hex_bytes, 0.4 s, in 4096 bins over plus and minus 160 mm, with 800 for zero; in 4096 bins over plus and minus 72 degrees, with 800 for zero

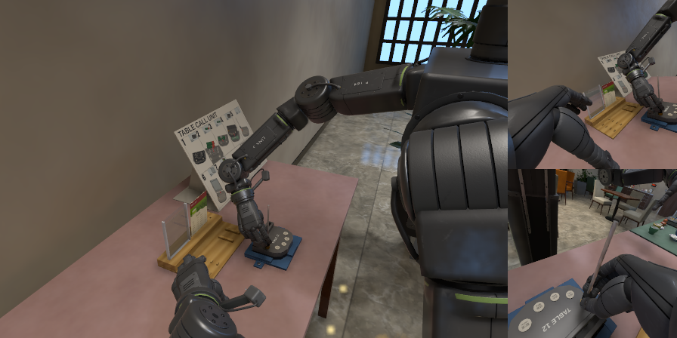R 36 566 665, 44 90 1, 2 0 -100, 7, tips 13 30 104, 20 50 105, 5 49 106, -8 33 52, -17 33 47. L -70 449 408, 22 78 58, 59 36 -72, 81, tips 13 10 103, 18 -89 104, 3 -89 105, -11 -90 102, -24 -88 86. Base. Camera 630, 0 47 88, 100 0 0

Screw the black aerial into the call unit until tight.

7FA8048097CE801867FFF8008008008008008008008008008027FE7E67F98017E6800800800800800800000800800800800800800800800800800800800800800800800800800
